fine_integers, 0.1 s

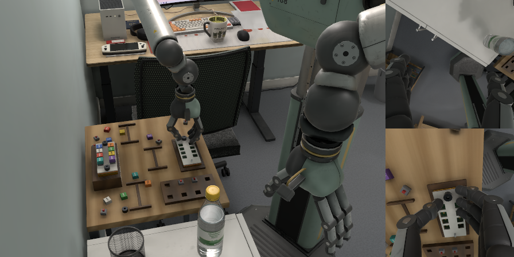R 305 -232 858, 0 0 -100, -85 53 0, 21, tips 0 -21 145, 23 18 146, 0 19 146, -23 19 146. L 484 308 1095, 0 0 -100, 0 -100 0, 126, tips 0 76 145, 23 -74 147, 0 -74 147, -23 -74 147. Camera 935 525 1629, -53 -60 -60, -76 65 1
30537,-23198,85803,15254,-27456,58,2145,0,-2061,14474,2303,1819,14629,0,1855,14641,-2303,1852,14630,48407,30849,109482,31412,-1,-30,12610,0,7572,14487,2303,-7407,14654,0,-7407,14654,-2303,-7407,14654

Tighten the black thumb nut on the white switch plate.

30131,-23161,85843,21445,-22951,48,2168,0,-2065,14456,2303,1830,14624,0,1798,14667,-2303,1791,14632,48413,30841,109480,31402,13,-29,12610,0,7572,14487,2303,-7407,14654,0,-7407,14654,-2303,-7407,14654
